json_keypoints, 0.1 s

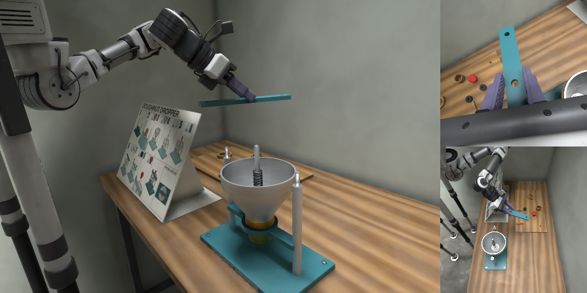R 532 -365 309, 60 -42 -68, -57 -82 1, 30. Base. Camera -12 -739 399, 72 62 -31, 63 -77 -8
{"arm": {"points": [460.7, -314.7, 390.7, 546.6, -345.1, 308.8, 518.3, -385.8, 309.2]}, "base": [0.0, 0.0, 0.000]}

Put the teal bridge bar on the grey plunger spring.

{"arm": {"points": [450.3, -327.7, 388.6, 512.8, -391.5, 307.7, 497.2, -404.0, 308.0]}}
